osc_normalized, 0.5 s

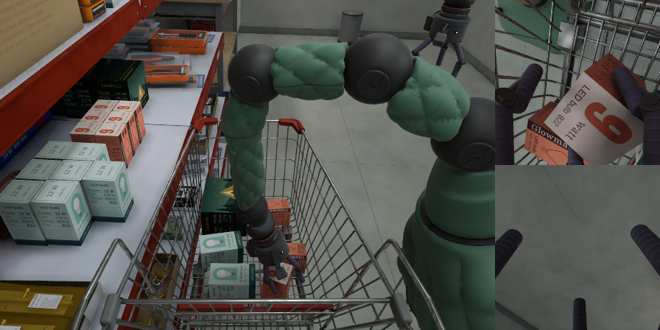R 492 55 1091, 0 0 -100, 0 100 0, 102. L 120 427 656, -12 -41 -91, -70 69 -21, 73. Camera -471 515 1474, 80 3 -60, 6 -100 2

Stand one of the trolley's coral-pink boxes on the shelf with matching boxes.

[0.001, 0.002, -0.001, 0.000, 0.000, 0.000, -1.00, -0.004, -0.003, 0.170, 0.007, -0.008, -0.056, -0.36]
